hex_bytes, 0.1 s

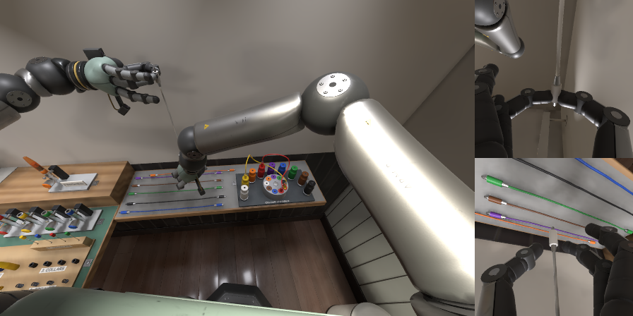R -185 524 400, -28 87 40, -83 0 -56, 24, tips 0 -22 145, 23 49 146, 0 20 147, -23 41 147. L -185 140 403, 100 0 7, -7 0 100, 4, tips 0 13 128, 23 -78 145, 0 -8 130, -23 -78 145. Base. Camera 1513, 0 72 69, 100 0 0

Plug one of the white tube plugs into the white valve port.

7F67FB8037F98037F3D00800800800800800800800800800800800800800800800800800800FFF800800800800800800800800800800800800800800800
